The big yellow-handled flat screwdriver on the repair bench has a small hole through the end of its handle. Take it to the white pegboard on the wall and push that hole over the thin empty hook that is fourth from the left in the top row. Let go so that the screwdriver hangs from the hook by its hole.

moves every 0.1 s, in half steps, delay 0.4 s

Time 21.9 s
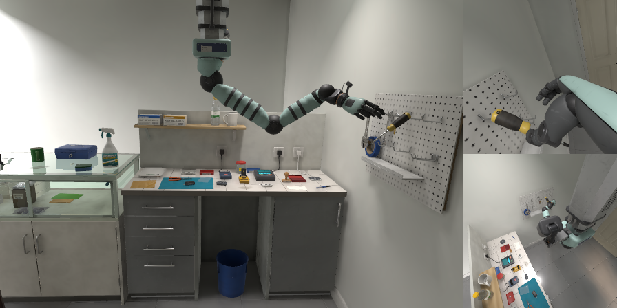C513 R653530567585551491495491401059t514510624i524584625m505584625r489541566l473538559e555551624

hold
hold
hold
hold
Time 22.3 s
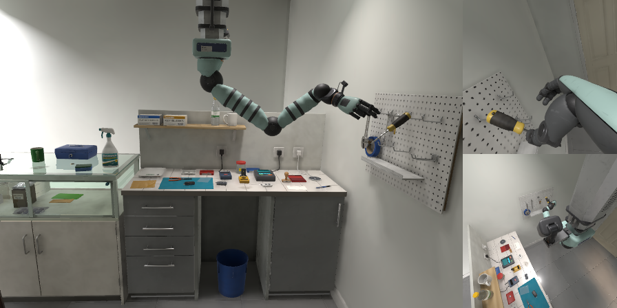C513 R649530567585551491495491401059t514510624i524584625m505584625r489541566l473538559e554553624

hold
hold
hold
hold
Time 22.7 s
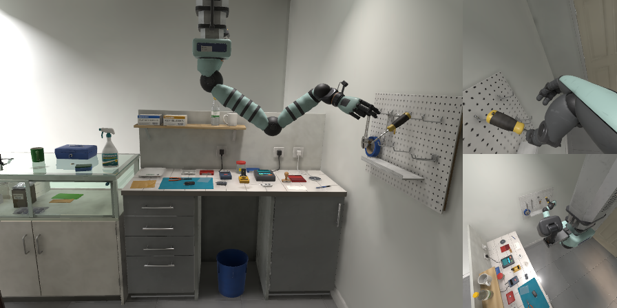C513 R649530567585551491495491401059t514510624i524584625m505584625r489541566l473538559e554553624

hold
hold
hold
hold
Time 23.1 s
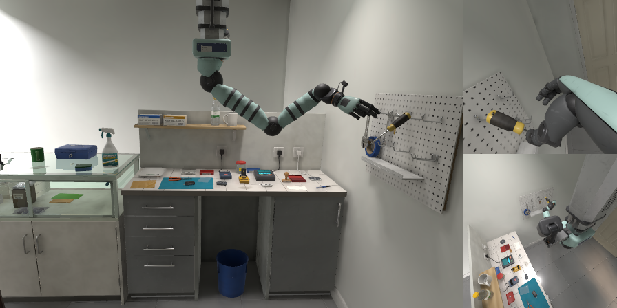C513 R649530567585551491495491401059t514510624i524584625m505584625r489541566l473538559e554553624

done
